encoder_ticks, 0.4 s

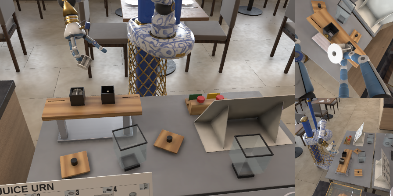R joints 53 46 -39 76 68 75 -21, 345 -536 326, 61 1 -79, 5 -100 2, 68, tips 0 -111 129, 6 4 146, -7 4 146. Torso joints 590. Base. Camera 1358 -668 891, -72 32 -62, 39 92 3
2656,2574,1609,2918,2827,2906,1811,68,0,-111,129,6,4,146,-7,4,146,590,0,0,2048

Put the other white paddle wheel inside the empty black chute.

2658,2578,1610,2912,2827,2909,1812,67,0,-111,129,-7,3,139,6,3,140,590,15,56,2047
